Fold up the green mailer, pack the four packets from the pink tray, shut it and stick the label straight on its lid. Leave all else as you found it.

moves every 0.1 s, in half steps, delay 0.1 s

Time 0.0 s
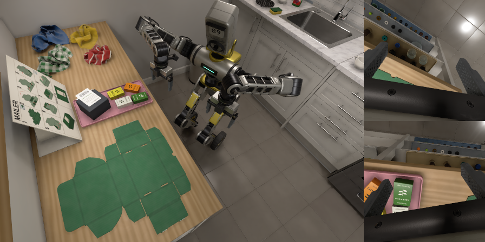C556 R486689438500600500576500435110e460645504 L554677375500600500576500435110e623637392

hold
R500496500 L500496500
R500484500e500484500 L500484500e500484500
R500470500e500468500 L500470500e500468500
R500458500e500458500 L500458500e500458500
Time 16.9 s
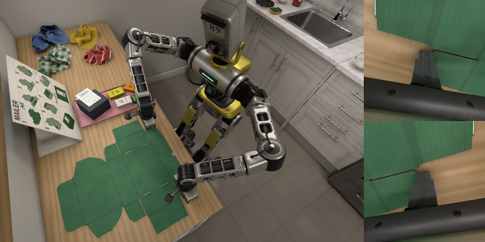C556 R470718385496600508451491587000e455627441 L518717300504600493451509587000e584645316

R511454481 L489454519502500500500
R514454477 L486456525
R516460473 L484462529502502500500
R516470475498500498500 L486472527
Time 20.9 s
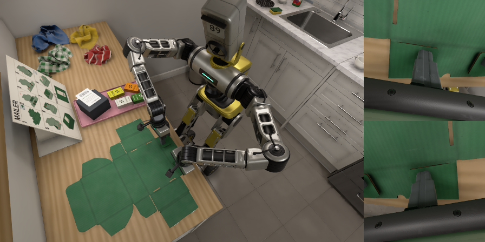C556 R492716363515596477446528580000e456634435 L511715336484596522446473580000e588647315

R543504537502486500500e504484502 L556504546502486498500
R541504533502488498500 L549504542502488500500
R534504528500488498500 L543504535502490500500
R526504520 L530504528502492498500
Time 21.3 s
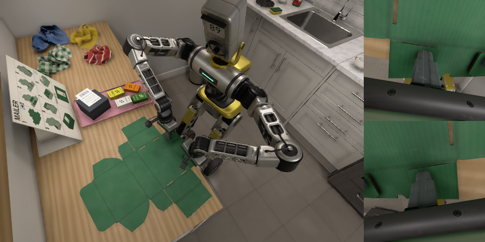C556 R501716370517596479439527574000e456631436 L522715345482596521439472574000e599646316

R515500515500494500500 L521500516
R499476518 L520476498
R482450527 L526450478500498500500
R465440541 L537440459
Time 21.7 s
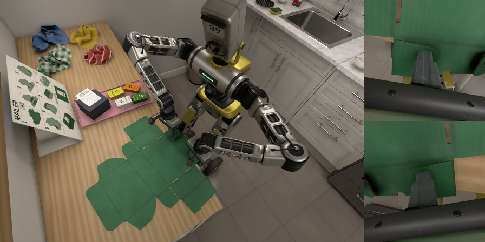C556 R502712374518596479436528572000e456629438 L527712346482596521436473572000e604647316

R454450552502500500500 L544450447
R450470550506500502500 L542470443498500496500e545496517
R443490544509500507500 L538490439491500491500e527498510
R421504546513500513500 L536502415487500487500e514504505
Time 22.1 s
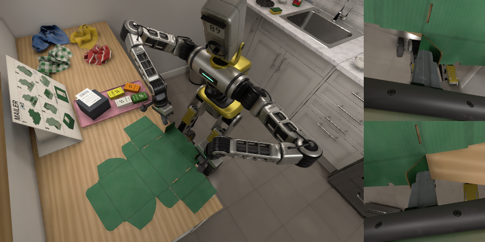C556 R492703384517597481436525572000e451625453 L536703335483597519436475572000e616646320

R399510550517500515500 L538512393483500485500e504504502
R387520545519500515500 L531520381481500483500e492500497
R384528535519500517500 L521530380481500483500e477494492
R386534527519500517500 L513534383483500483500
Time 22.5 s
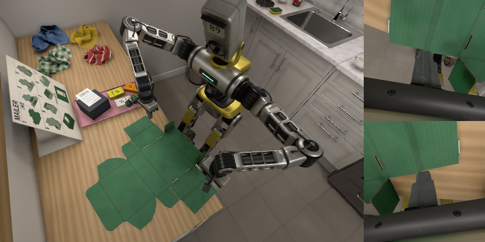C556 R470706394506600493434509574000e449626463 L543706312494600507434491574000e618647320

R395532522517500515500 L508532393483502485500
R419524516513500513500 L504526419485502489500
R449516510507500510500 L502518448489500493500
R476508504 L502508474
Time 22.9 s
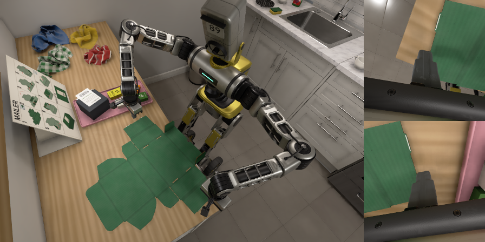C556 R450712398497600505434494575000e447630463 L545712292504600497434505575000e611646318

hold
L498500498498500500500
R502500500502500500500
hold
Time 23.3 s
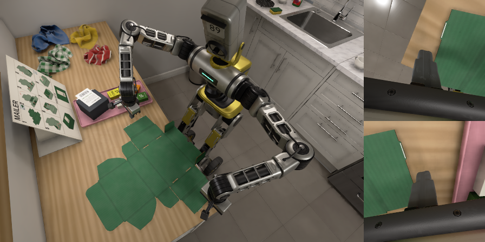C556 R448713399495600505434493575000e447630463 L545712289505600495434507575000e609646318

R500500500500500500500
R500502498 L500502502
R502514496 L496516504
R501528492 L492528505
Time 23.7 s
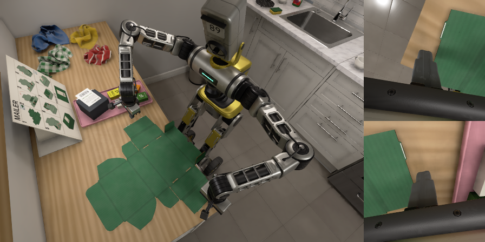C556 R448713399495600505434493575000e447630462 L545713290505600495434507575000e609646318

R502526494 L492526505
R502516496 L494516504
R509508489 L491508511
R515504483 L485504515
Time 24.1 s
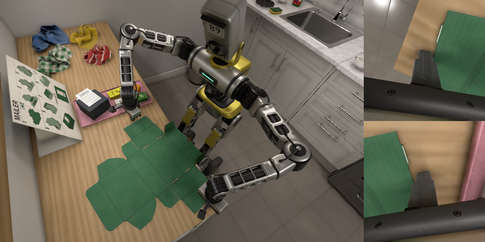C556 R449718397495600505434493575000e447633460 L543718291505600495434507575000e607647317

R513500485 L489500511
R507496491 L494496506
R509480491 L493480509
R511460489 L489460511
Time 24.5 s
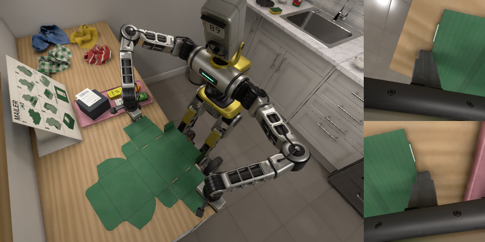C556 R450717396494600507434491575000e447633458 L542717292506600494434508574000e606647317

R519448481498500500500 L483448519500500500500
R524446472 L476446528
R531452466494498494500 L469454536506502506500
R531466466489498491500 L469466534511502509500
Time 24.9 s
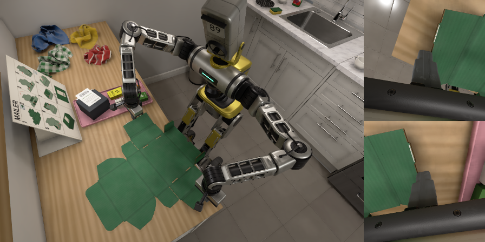C556 R453706393493600507434490575000e449628457 L540706295507600493433510574000e605644317

R507494491496498496500 L493494509506502504500e500492502
R480520522504500502500 L520520476498502496500
R467542539 L533542461
R467552539498500498500 L533552463502500502500
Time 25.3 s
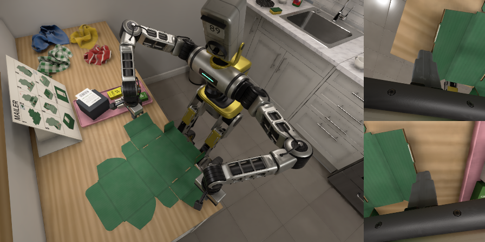C556 R452706393495600506434492575000e449627457 L540706294506600494434508575000e605643317

R480554524489500491500 L522554476511498509500
R494546506483500487500 L508546493515500515500
R507528491487500491500 L493528509511500511500
R515508483494500494500 L485508517506500506500
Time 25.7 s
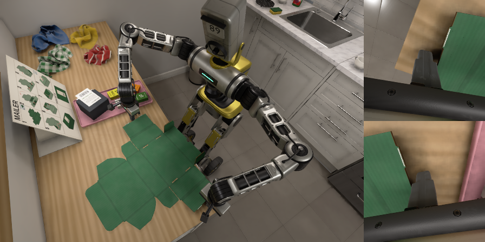C556 R449717397501600498434502575000e446634465 L544717291499600502434498575000e609648317

R515486483489500491500 L483486517511500511500
R513468485481500483500 L485468515517500517500
R517460481479500482500 L483460519519500519500
R524462474483500483500e499498516 L476462526519500517500
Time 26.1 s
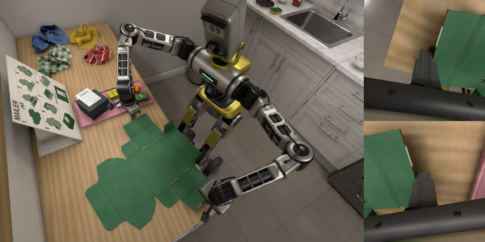C556 R452713394510599488435516574000e445636468 L540713294490599512434485574000e610648318

R531468466487500487500e502492496 L470468532515500511500
R535472461491500493500 L465472539509500507500
R537480459496500496500 L463480543
R531486464500500500500 L469488536500500500500
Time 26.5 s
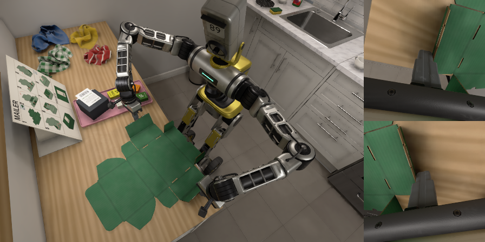C556 R458706387518596479436527572000e445635469 L534705301482596520436473572000e610647318

R500494498509500507500 L500494500491500493500
R469496534519500517500 L531496464483500483500
R459492547532500530500 L541492455468500470500e490478501
R463486535541500537500 L531486460457500463500e472470498
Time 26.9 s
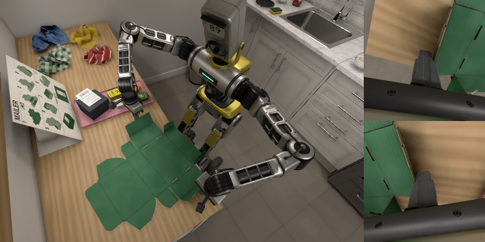C556 R457704389509599489434514574000e446632464 L536704299491599511434485574000e609646318

R462486497528500524500 L493486464472500476500e454474495
R459488459 L453488465494500494500
R448490426498500496500 L419488458504500504500
R445494406494500494500 L400494453506500506500
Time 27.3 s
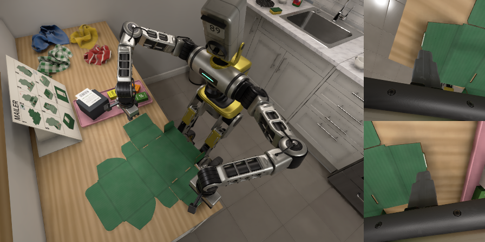C556 R448701385496600505434494575000e450628454 L531701291504600496434506575000e600641317

R461526413 L410526473502500502500
R487558433500500502500 L432558497498500498500
R505560462504500506500 L461560509494500496500
R511546483504500506500 L485546513
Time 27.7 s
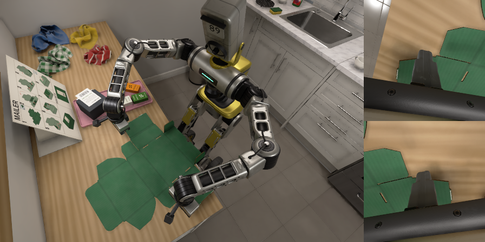C556 R442708368498600504434495575000e454637437 L514708287504600497434505575000e579643317

R508524493 L497524510
R504508498 L500508502498500500500
L500500500
R500500502
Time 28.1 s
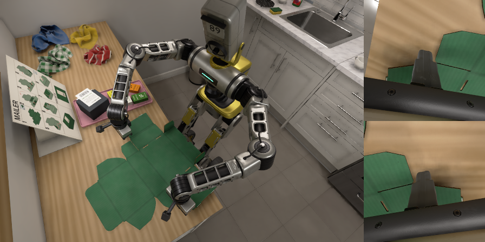C556 R443713367496600505434493575000e455640433 L513713289505600495434507574000e577645317

R500502500 L500502500
R500516498 L496514502
R502528494 L490528505
R504526494e505506492 L492528505
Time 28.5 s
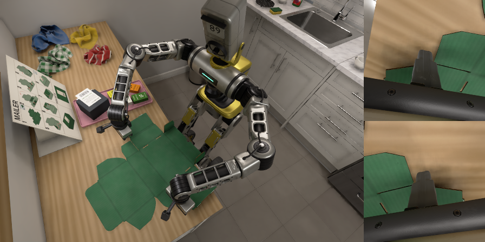C556 R443715367496600505434493575000e455641433 L512714289505600495434507574000e576646317

R506516496 L494518504
R509506489 L491506511
R515504483 L485502517
R511500487 L489500513
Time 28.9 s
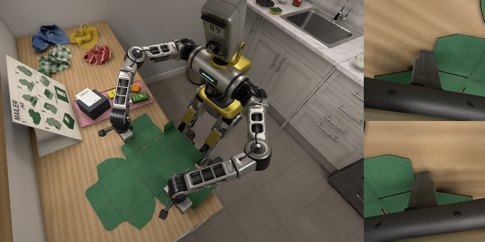C556 R445718365496600505434493575000e456642431 L510718291505600495434507574000e574647317

R508496493 L493496509
R509482491 L493482509
R511464489498500500500 L491466511502502500500
R515456485 L487456517
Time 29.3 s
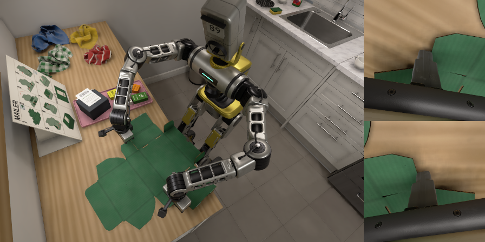C556 R445716364495600507434492575000e457642430 L510715291506600494433509574000e574647317

R519456481 L482454521
R522460476500498498500 L478460524
R522470478 L480470522500502502500e488478507
R506494498 L496496504
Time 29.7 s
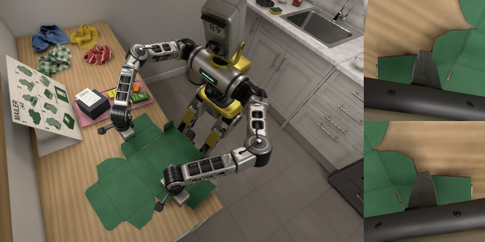C556 R448706361494600507434490575000e460637428 L507706294506600493434509574000e572643318

R485520519 L515518483502500502500
R474534528498500498500 L524532470
R476536528496500498500 L524536470504500502500
R485540517489500491500 L515542483511500509500
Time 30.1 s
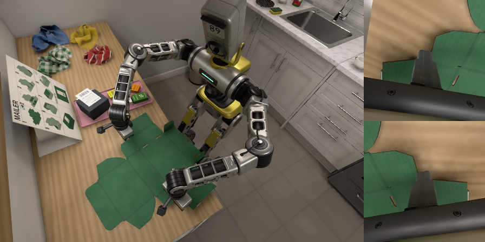C556 R445710365495600506434492575000e458638430 L510710291506600494434508575000e574643318

R496542504483500485500 L504542496515500515500
R507528491487500489500 L493528511511500511500
R515508483494500494500 L485508519506500506500
R517484481489500491500 L483484519511500511500
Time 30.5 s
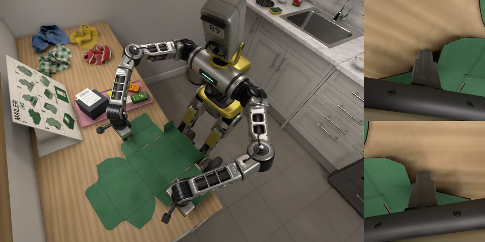C556 R445717365502600497434504575000e453643436 L510717291498600503434497575000e577648316

R515468485483500483500 L487468515519500517500
R517460481479500482500 L483460519521500518500
R522462474483500485500 L478462526517500515500
R530464466487500489500 L470466532513500511500
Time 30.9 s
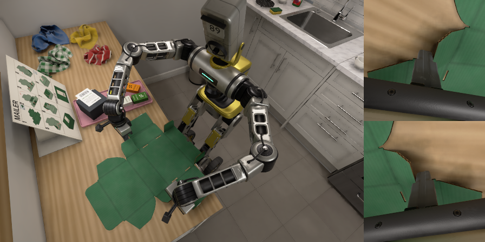C556 R448711361513598485435520573000e451643439 L507711295487598516435480573000e579648316

R535470459491500493500 L465470539509500507500
R539480457496500496500 L461480543504500504500
R539490457 L459488545
R539504457 L461502545
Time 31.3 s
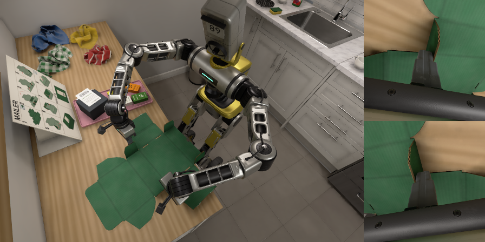C556 R456705352518596480436527572000e453642436 L499705303482596521436473572000e577647316

R537516457 L463516543
R533530461 L467530537
R528540468 L472540530
R522544474 L478544526e476514504
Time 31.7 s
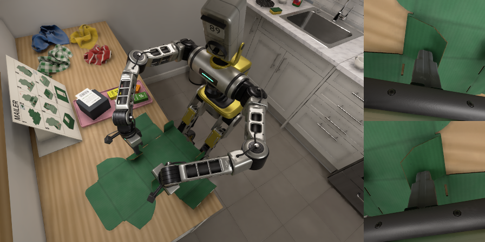C556 R464709343518596480436527572000e459644427 L491709312482596520436473572000e572648317

R517542481 L483542519e480514503
R509524489 L491526511e490506503
R502504500 L500504502
R491476511 L509476489
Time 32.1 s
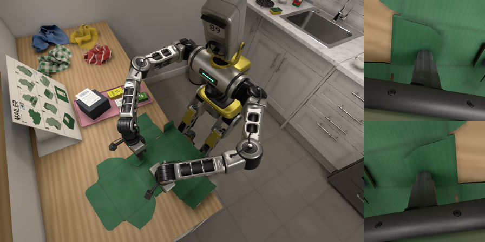C556 R466715340518596480436527572000e462649422 L488715315482596520436473572000e568650318

R480450524 L520450476
R463438541e473456542 L535438459
R456446551 L546446448
R458452553508500505500 L548452450493500492500
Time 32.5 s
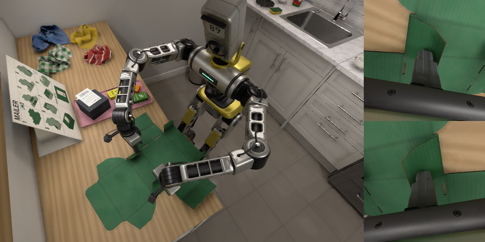C556 R461705347517596479436527572000e458643428 L494705309482596520436473572000e572647317

R470454548515500511500 L543454463485500487500
R487456539517500515500 L537458483483500485500
R502462528517500515500 L530464498485500485500
R505478514511500509500 L516478503489500491500
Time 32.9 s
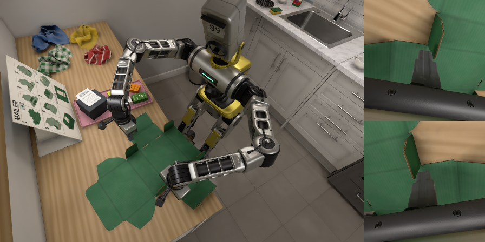C556 R456696356510599489434515574000e456635434 L503696303490599511434485574000e577641317

L504492502496500496500
hold
R500502500
R504500502500502500540 L500500504502498500540
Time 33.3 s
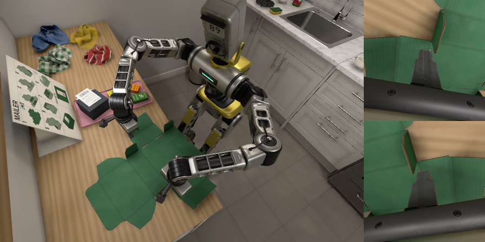C556 R456694357507599492434510575000e458632433 L504694303493599508434490574000e578638318

R515500509502514500540 L497500514504486498540
R527500518504530498540 L492500529506470498540
R542500529506546498540 L488498547508450495540
R553500536508558497540 L485498561510436495540
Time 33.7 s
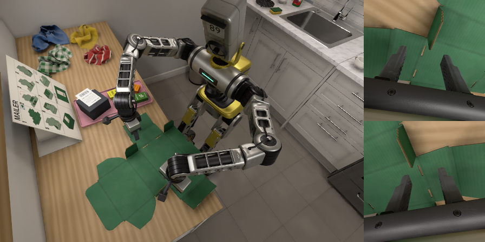C556 R460694360507600493447509584058e457630435 L503694308493599510423489562071e577638318

R561502542508566495513 L483498567512430495530
R563502543508570495500e512458521 L483498565514428493500e492482507
R563502543510570495500e517456517 L481498566514428493500
R563500541510570495500 L481498566512428495500
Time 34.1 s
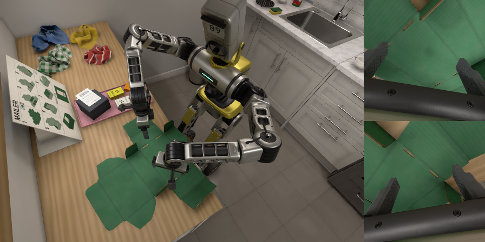C556 R474695369506600495494505600086e458622440 L499693322492599515402490514110e576635319

R563500541510572495500 L481498566512428495500
R565502543510572495500 L481502566514428493500
R565508543508570495500 L477516570514428493500
R561518540508566495500 L473536570512432495500
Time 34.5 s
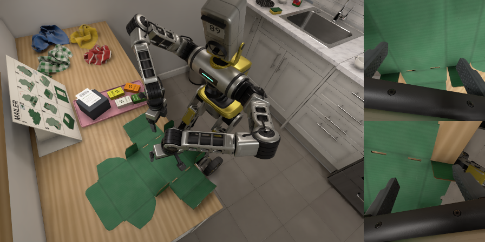C556 R488695379508600498546498589086e463613443 L495694336487598518408495460110e574632320

R549548532508554495500 L471564562508452495500
R532576522506538498500 L471584546506472498500
R515572509502520498500 L478574530
R506548502 L489548515
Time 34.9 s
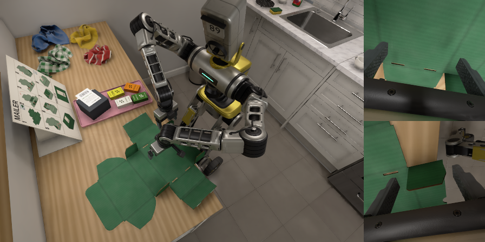C556 R497707385510600500574493567086e468610440 L489708349484597518425500434110e566634322

R502522500 L494522506
hold
R498500500
hold
R500500500 L500502500
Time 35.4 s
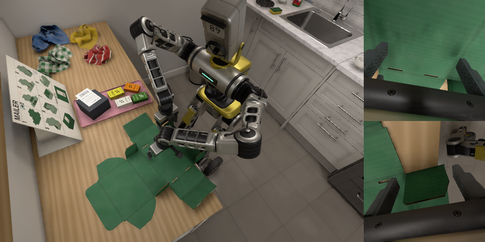C556 R497711385510599499574493567086e468612437 L488713350484597518425500434110e563637322

L502516500
L504528502
R498500496 L502530502
R491500493 L500524500
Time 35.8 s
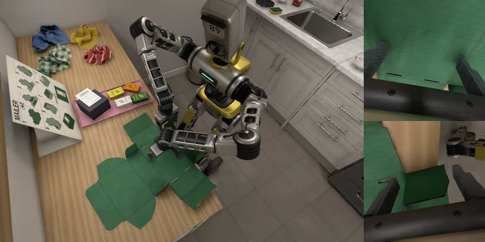C556 R497711385510599499574493567086e468612437 L488717350484597518425500434110e563638322

R487500491 L500518500
R485500489
R487492487500500502500
R485480485496500504500
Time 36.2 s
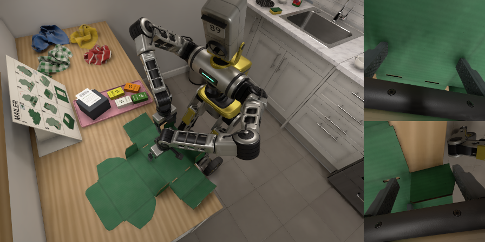C556 R495711383510599500574493567086e467613437 L488717350484597518425500434110e563639322

R481470481494500506500
R474466480494502506500
R470468474494502506500
R466472469494500504500
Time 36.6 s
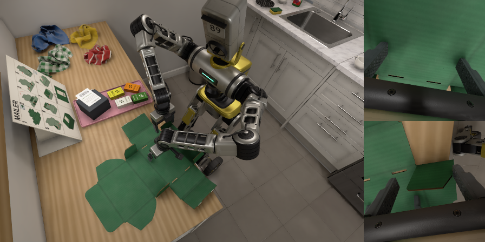C556 R492705380507600497575497567087e468611438 L488717350484597518425500434110e562639322

R463478467
R459484465
R457494463
R457504463
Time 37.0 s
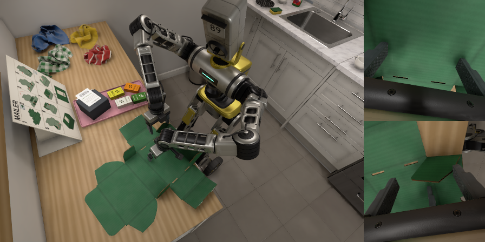C556 R486699374507600496574498567087e466612439 L488717350483597518425500434110e562639322

R461514465
R464520469
R470526476
R479530484
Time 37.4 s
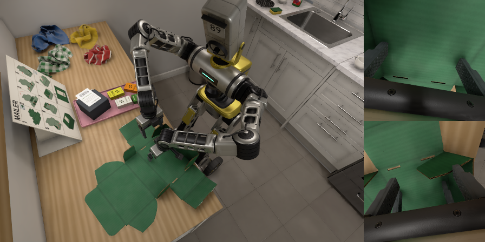C556 R479699368507600496575497567086e465616436 L488717350483597518425500434110e562639322

R487528493
hold
R496526502498500506500
hold
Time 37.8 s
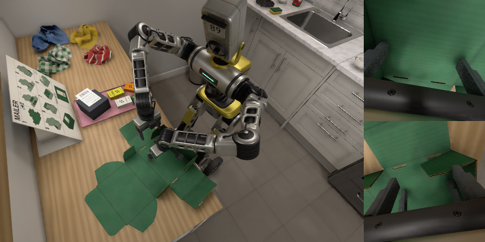C556 R477699366507600496575497566086e465618435 L488717350483597518425500434110e562639322

R496526500
R492522495498492506500
R485520489498486504500
R483520487498490504500
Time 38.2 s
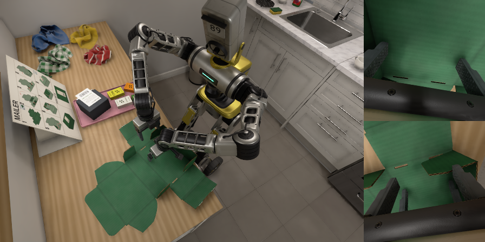C556 R476699365507600496573498569086e465618434 L488717350483597518425500434110e562639322

R483518485
R485518487
R487516489
R491514493
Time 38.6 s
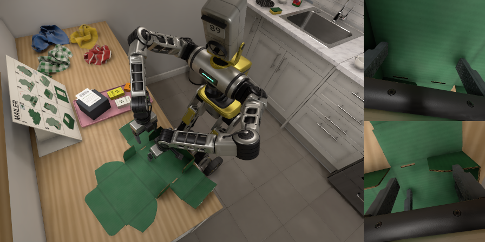C556 R473701363506600496571498571086e464621432 L488717350483597518425500434110e562639322

hold
hold
L500494498500494500500
L495464492500488500500e506470506
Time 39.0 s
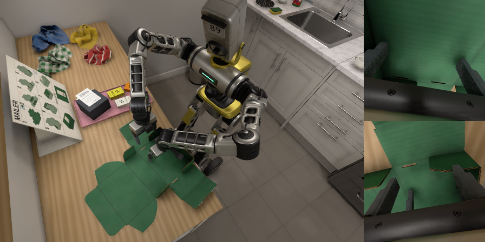C556 R473701362506600496571498571086e464621432 L488717350484597518425500433110e562639322

L489426489500490500500e511458507
L491404491
L496406494
L504418504
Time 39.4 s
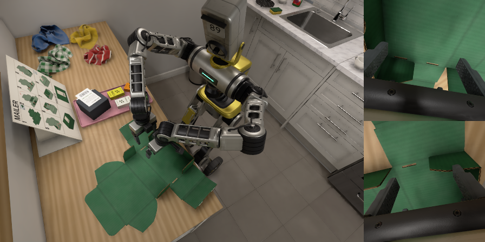C556 R473701362507600496571498571086e464621432 L487700348483597517429500429110e564632323

L520446521
L533476534
L537508535
L530536530
